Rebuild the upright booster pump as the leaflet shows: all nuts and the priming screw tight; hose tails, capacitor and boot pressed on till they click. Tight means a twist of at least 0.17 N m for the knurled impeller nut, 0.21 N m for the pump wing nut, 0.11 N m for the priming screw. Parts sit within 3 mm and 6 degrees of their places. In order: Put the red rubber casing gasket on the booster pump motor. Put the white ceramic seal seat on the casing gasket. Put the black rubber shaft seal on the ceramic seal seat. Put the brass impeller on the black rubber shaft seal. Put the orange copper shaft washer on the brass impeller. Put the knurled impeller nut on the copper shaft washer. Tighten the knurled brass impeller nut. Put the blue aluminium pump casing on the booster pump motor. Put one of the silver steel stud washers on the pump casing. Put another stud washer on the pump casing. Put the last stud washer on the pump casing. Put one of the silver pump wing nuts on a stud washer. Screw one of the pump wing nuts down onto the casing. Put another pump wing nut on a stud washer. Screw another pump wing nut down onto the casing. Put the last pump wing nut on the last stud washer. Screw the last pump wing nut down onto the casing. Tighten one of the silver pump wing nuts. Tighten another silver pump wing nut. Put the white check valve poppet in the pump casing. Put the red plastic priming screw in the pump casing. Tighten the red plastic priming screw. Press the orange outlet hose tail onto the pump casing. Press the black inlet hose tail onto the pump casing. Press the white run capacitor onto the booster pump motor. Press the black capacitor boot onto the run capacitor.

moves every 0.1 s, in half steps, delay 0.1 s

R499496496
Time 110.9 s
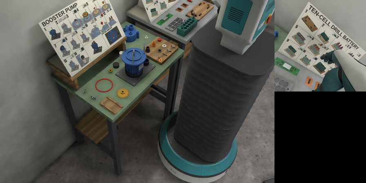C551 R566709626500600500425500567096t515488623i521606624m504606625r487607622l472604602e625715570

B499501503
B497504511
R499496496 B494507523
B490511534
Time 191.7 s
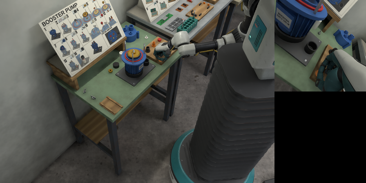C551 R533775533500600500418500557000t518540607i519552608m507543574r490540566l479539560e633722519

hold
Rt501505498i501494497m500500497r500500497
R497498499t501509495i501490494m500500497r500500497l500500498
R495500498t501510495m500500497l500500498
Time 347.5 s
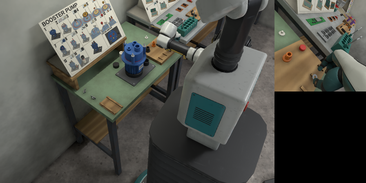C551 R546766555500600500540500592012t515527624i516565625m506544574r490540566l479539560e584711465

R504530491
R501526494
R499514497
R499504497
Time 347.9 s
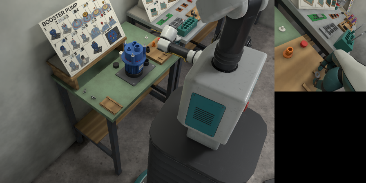C551 R547771554500600500540500592013t515527625i516566625m506544574r490540566l479539560e583712464

hold
hold
Rt500506500i500496500
hold
Rt500506500i500496500
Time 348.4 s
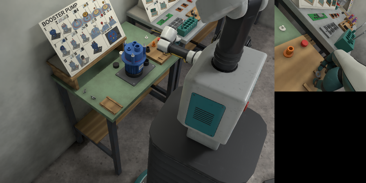C551 R547772554500600500540500592011t515528625i516565625m506543574r490540566l479539560e583712464

Rt500505500i500496500
Rt500501500i500499500
Rt500504499i500496499m500500498r500500499l500500499
Rt500504498m500500497r500500497l500500497
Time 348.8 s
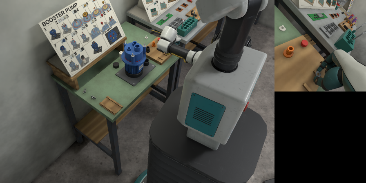C551 R547771554500600501540500592005t515533625i516562626m506543574r490540566l479539560e583712464

Rt500506498i501494498m500500497
Ri501495499m500500497r500500497l501500497
Rm500500497r500501498l501501498
Rm500500497r500501498
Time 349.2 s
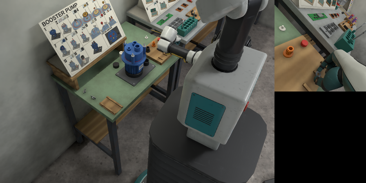C551 R547772554500600500540500592004t515533624i516561625m506544571r490540563l479539557e583712464

hold
R499486497
R495468496
R484444492
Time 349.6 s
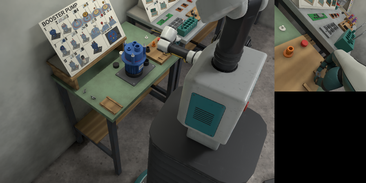C551 R547771553500600500540500592004t515533624i516561626m506544568r490541561l479540555e583712464

R468428484
R450414476
R439406470
R434402466
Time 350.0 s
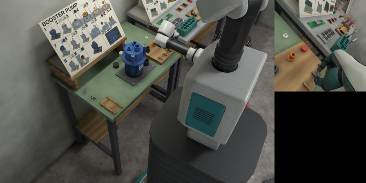C551 R543761552500600501540499592004t515533624i516561626m506544568r490541561l479540555e584711465

R434400466
R432402467
R428406465
R421414462
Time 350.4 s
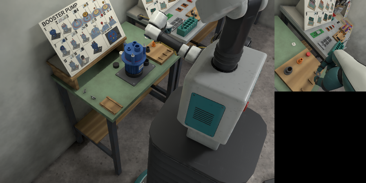C551 R529741545500600501540499592004t515533624i516561626m506544568r490541561l479540555e575712465

R414426458
R403442453
R397460450
R393476446
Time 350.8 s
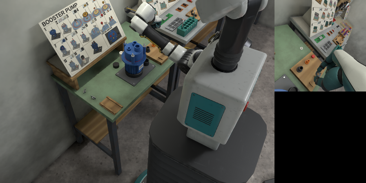C551 R515728539500600501540499592004t515533624i516561626m506544568r490541561l479540555e556711462

R393488446
R398494448
R409498454
R434506466
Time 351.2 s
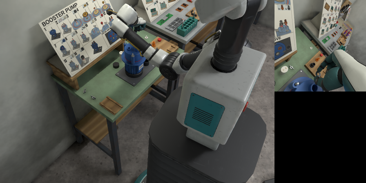C551 R492724528500600500540500592004t515533624i516561626m506544568r490541561l479540555e536708453

R459518478
R481518489
hold
hold
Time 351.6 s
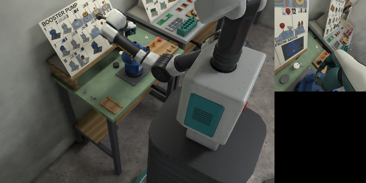C551 R483727524500600500540500592004t515533624i516561626m506544568r490541561l479540555e529705449

hold
Rt501505499i500495498r500501499
hold
hold
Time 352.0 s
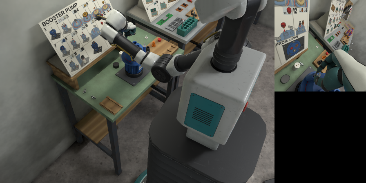C551 R482727524500600500540500592004t515533624i516561626m506544568r490541561l479540555e529706449

R502498496
hold
hold
hold
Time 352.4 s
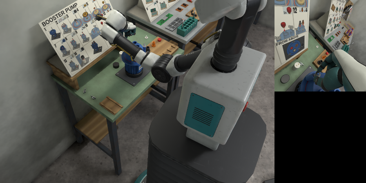C551 R483728524500600500540500592004t516533624i515561625m506544568r490542561l479540555e529706449

hold
R501498498
R503502499
R503506499
R502510496
R499510497
R499510497
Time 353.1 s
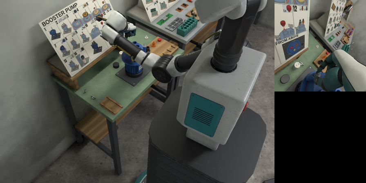C551 R483729524500600500540500592004t516533624i515561625m506544568r490542561l479540555e529706449

R501508498
R502508496
R502506496
hold
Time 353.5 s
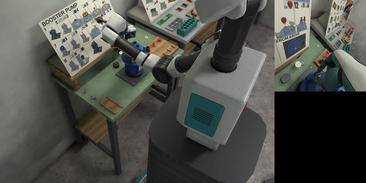C551 R483732524500600500540500592004t516533624i515561625m506544568r490542561l479540555e530707448

hold
hold
Rt500503499i500497499
Rt500501500i500499500
Rt500498500i500502500
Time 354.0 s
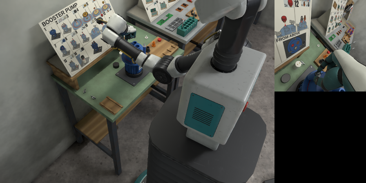C551 R483733524500600500540500592004t516533624i515561625m506544568r490542561l479540555e530707448

Rt500496500i500504500
Rt500496500i500504500
Rt500496500m500500501r500500501l500500501
Rt500498500m500500502r500500502l500500502
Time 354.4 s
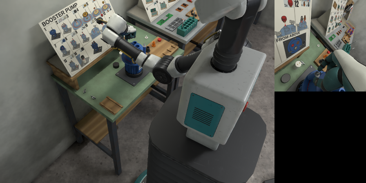C551 R483732524500600500540500592010t515529625i516564625m506544568r490542561l479540555e530707448

Rm500499503
R499488497499496497500m500499503r500500502l500500502
R498468495495488496500m500500502r500500502
R490444488492476489500m500500502
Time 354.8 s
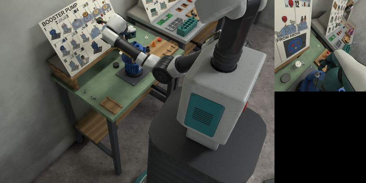C551 R483732524501600500538500592012t515527625i516566625m506543572r490541563l479540558e530707448

R480428477487460485500m500500502r500499502l500499501
R466430459481446480500m500501502
R454446444477440480500
R447470434476438482500l501500501
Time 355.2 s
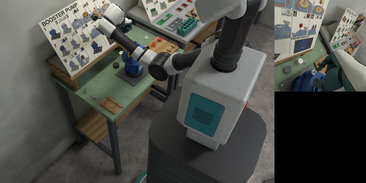C551 R479720519512599492512507599012t515527625i516566625m506543574r490540566l478539559e525703449

R446486434473438482500
R446492434471438486500
R447494434469438490500
R448496433470438492500
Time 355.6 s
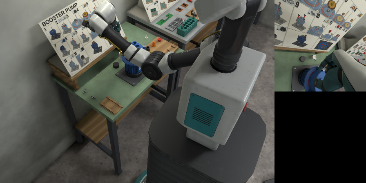C551 R469717506528594483474525593012t515527625i516566625m506544574r490540566l479539560e518698445

R448498433469438496500
R448500433469440500500
R448504433469438505500
R450514434469440509500
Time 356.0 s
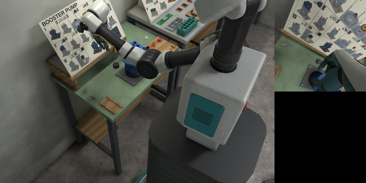C551 R459717494539589477441543568012t515527625i516566625m506544574r490540566l479539560e513693443

R452526434471438515500
R455540436473440520500
R462554441477440524500
R470566452480440528500
